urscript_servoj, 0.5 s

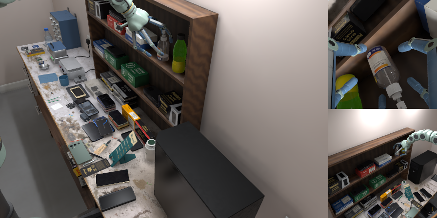R joints 10 22 -3 7 -1 16 6, 836 -82 591, 62 -9 -78, 77 -11 63, 103, tips 0 -57 192, 55 -18 191, 34 47 192, -34 47 191, -55 -18 192. Torso joints 459. Camera 245 -970 1059, 46 65 -61, 83 -56 4
servoj([0.1732, 0.3797, -0.0606, 0.1253, -0.0133, 0.2742, 0.1024])
rq_move(111)
set_thumb([0.000, -0.057, 0.192])
set_index([0.055, -0.018, 0.191])
set_middle([0.034, 0.047, 0.192])
set_ring([-0.034, 0.047, 0.191])
set_little([-0.055, -0.018, 0.192])
set_torso([0.459])

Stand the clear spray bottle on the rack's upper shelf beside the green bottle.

servoj([0.1419, 0.2351, -0.0540, 0.2975, 0.0377, 0.1925, 0.0740])
rq_move(76)
set_thumb([0.000, -0.071, 0.192])
set_index([0.068, -0.022, 0.191])
set_middle([0.042, 0.058, 0.192])
set_ring([-0.042, 0.058, 0.191])
set_little([-0.068, -0.022, 0.192])
